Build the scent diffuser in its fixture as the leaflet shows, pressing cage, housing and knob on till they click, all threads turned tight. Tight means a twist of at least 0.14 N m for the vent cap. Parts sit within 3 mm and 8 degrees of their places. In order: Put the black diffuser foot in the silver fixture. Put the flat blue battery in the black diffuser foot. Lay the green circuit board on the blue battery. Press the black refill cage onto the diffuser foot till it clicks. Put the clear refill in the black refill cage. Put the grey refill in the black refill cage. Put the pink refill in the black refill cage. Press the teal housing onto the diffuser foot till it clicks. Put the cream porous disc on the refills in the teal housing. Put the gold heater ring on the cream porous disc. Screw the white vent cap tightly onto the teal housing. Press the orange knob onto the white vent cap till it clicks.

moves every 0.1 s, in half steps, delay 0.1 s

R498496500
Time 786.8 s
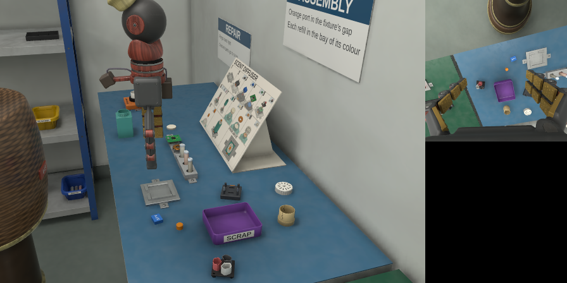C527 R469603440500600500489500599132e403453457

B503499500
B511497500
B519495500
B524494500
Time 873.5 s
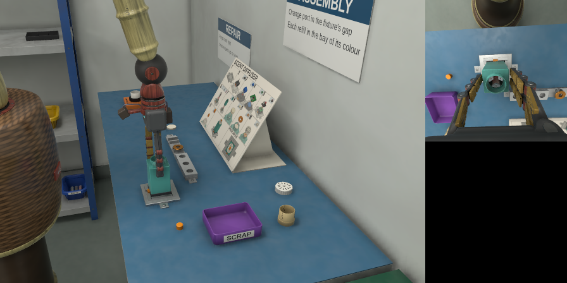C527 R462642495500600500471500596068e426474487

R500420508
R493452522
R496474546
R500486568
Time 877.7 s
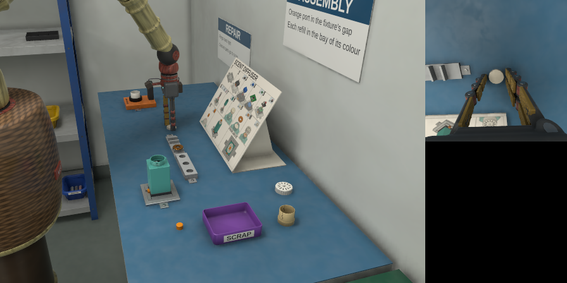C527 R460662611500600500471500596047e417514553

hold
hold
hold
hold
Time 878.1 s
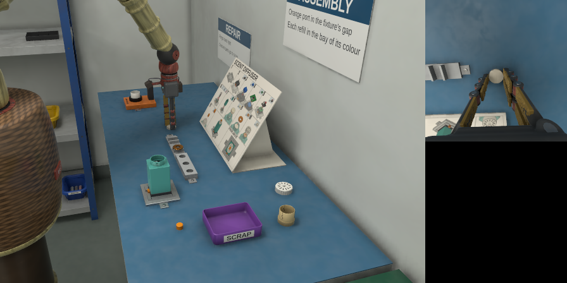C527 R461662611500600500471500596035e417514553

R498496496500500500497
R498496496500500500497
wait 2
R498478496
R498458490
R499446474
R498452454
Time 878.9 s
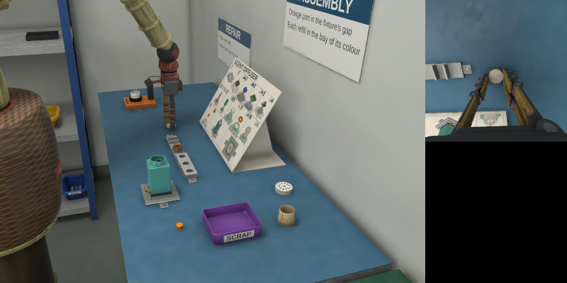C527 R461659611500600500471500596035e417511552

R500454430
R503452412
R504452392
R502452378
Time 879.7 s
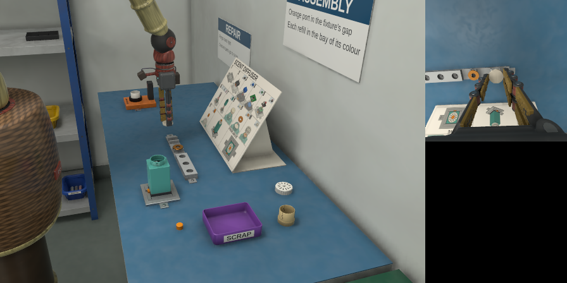C527 R461640570501600501471499596035e417482526

R503466362
R503466362
R503468362
R503470362
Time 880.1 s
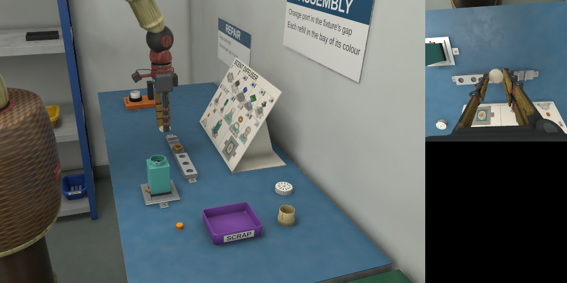C527 R462633543500600501471499596035e417472510

R503472362
R503474362
R502480370
R502486382
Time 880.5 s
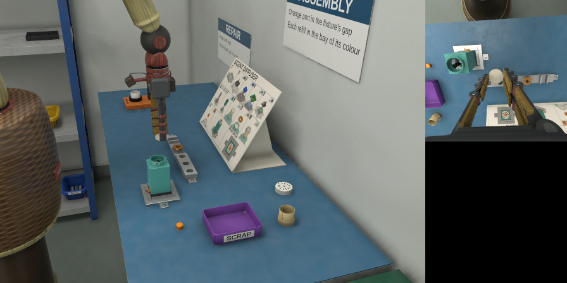C527 R463629519500600501471499596035e417467498

R501492404
R502498424
R502506448
R501512466
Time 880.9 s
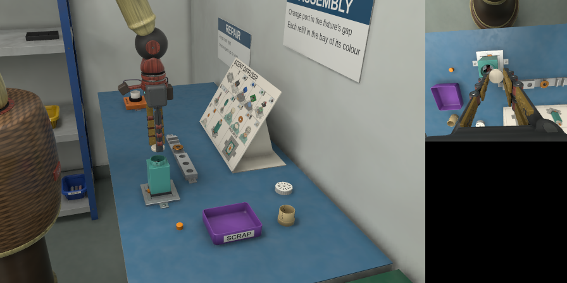C527 R463627500500600501471499596035e417464487

R499510484
R500506492
hold
hold
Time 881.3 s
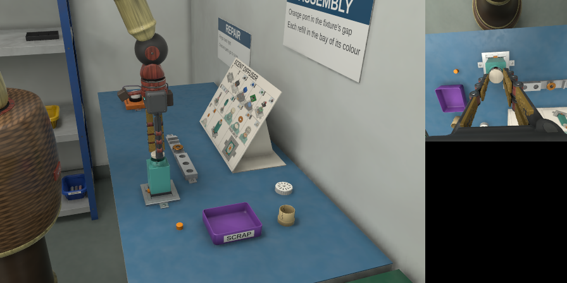C527 R464630495500600500471500596035e419466485

hold
R496502498
R496506498
hold
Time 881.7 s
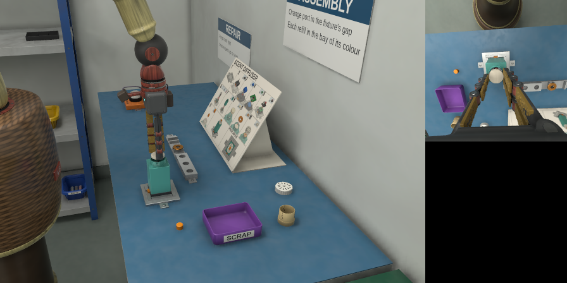C527 R463630495500600500471500596035e419466485

hold
hold
R498498498
hold
hold
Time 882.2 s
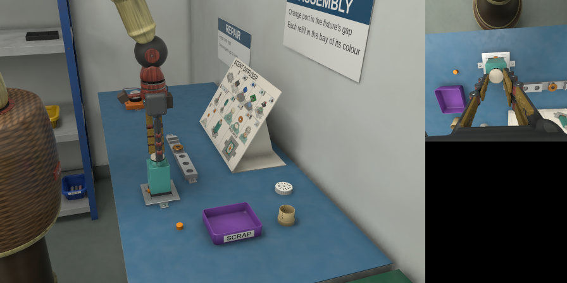C527 R463631495500600500471500596035e419467485

hold
R498500500
R498504500
R498504498
hold
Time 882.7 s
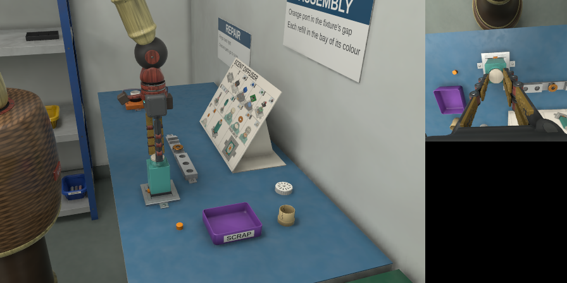C527 R463632496500600500471500596035e420467485

R498498498
hold
hold
hold
R498496498500500500509
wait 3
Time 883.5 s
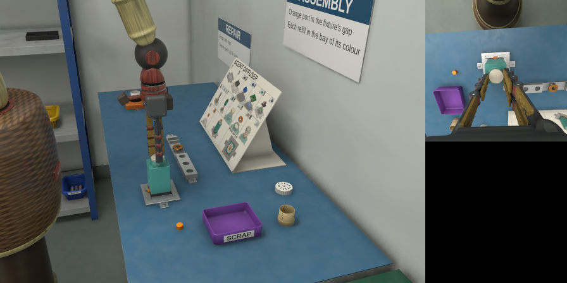C527 R463632496500600500471500596035e420468486

hold
hold
hold
hold
R500482506500498500503
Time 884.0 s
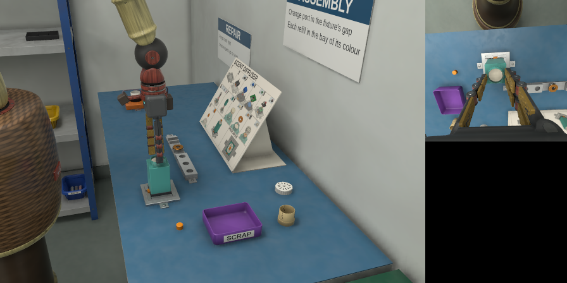C527 R463632496500600500471500596044e420468486

R499470516500494500500
R503466536500488500500
R504478554500480500500
R509490578500470500500
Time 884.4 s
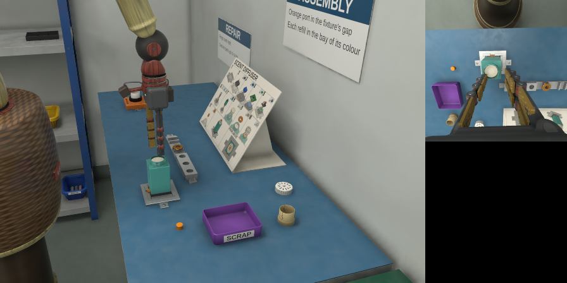C527 R464628501500600500466500594045e417465487

R511502596500458500500
R512514614500446502500
R514522627502436500500
R514532631502432500500
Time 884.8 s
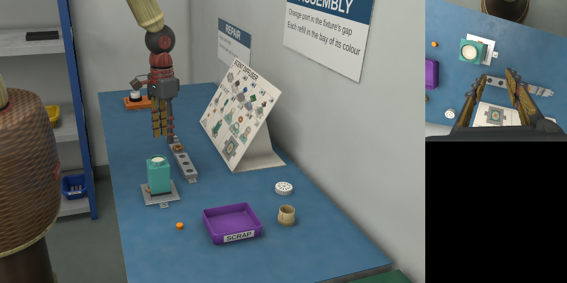C527 R466629521500600499439501579047e418468498

R514538627502432500500
R512544618502436500500
R513548606504444500500
R509550586504456500500
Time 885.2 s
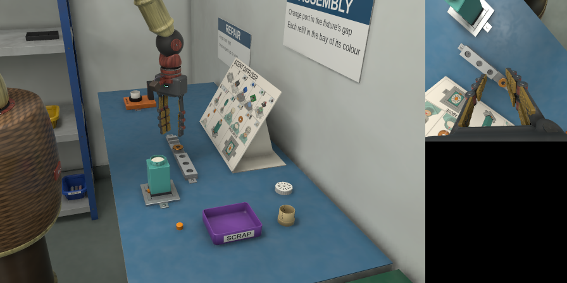C527 R470638546500600499410500544047e422478514

R508548566502466500500
R503546544502478498500
R501544524502488498500
R500530508
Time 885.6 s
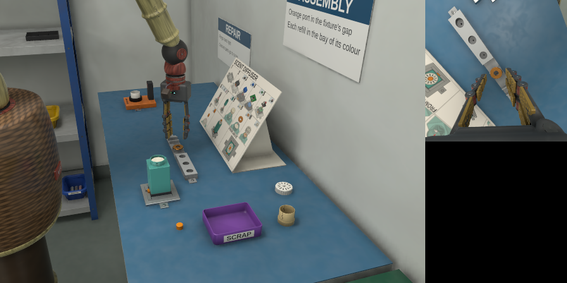C527 R471648559499600499403500524047e426489524

R500512500502498500500
hold
hold
hold
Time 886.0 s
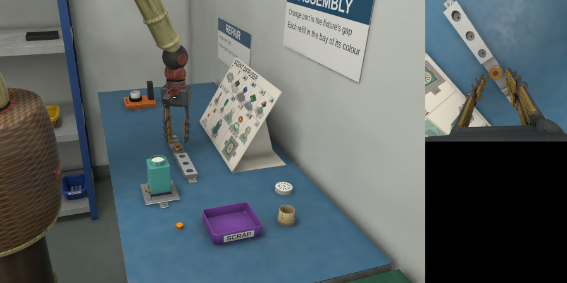C527 R471651560499600499403499523047e427493526

hold
R498512496
R500526496502500498500
R498530494
R500518498
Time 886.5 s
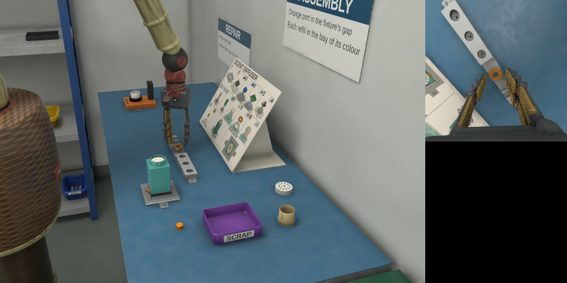C527 R471654560500600500403500523047e428495526

R498508498
hold
hold
R498496498
